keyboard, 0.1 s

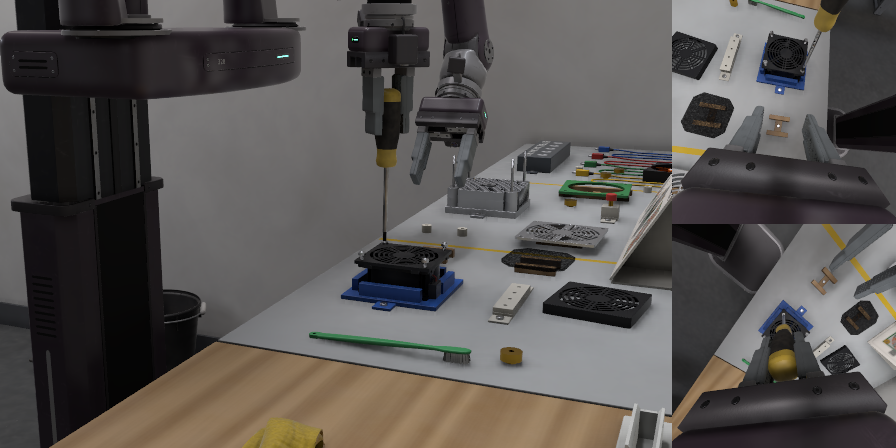R 66 135 1128, -1 100 0, 89 1 46, 30. L 147 221 1239, -26 74 -62, -92 1 40, 55. Base. Camera 1163, 0 23 97, 100 0 0

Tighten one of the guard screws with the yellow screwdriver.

R> e13 x30
